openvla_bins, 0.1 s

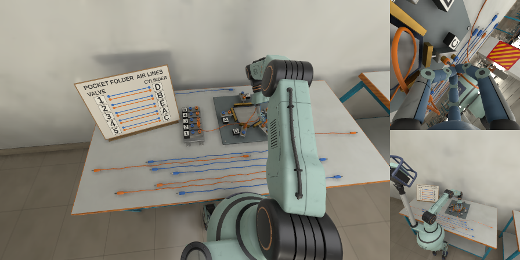R 371 -59 792, 31 92 22, 18 17 -97, 1, tips 0 -5 143, 10 3 145, -10 2 145. Base. Head -5 60. Camera 1551, 0 -50 -87

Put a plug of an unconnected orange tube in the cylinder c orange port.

128 129 128 128 128 128 1 128 128 128 128 128 128 128 128 128 128 128 128 128 128
